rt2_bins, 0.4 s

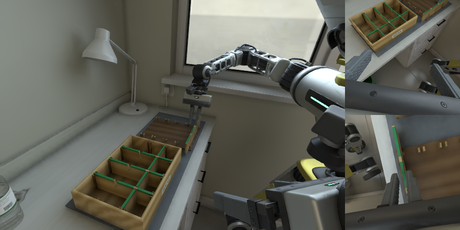R 388 -250 112, 8 30 -95, 96 -27 0, 14. L 329 228 267, 38 -66 -65, -91 -39 -14, 110. Camera 449 420 492, 4 -88 -47, -100 -7 4

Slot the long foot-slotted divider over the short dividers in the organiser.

0 128 128 109 128 128 128 223 128 128 128 128 128 128 0
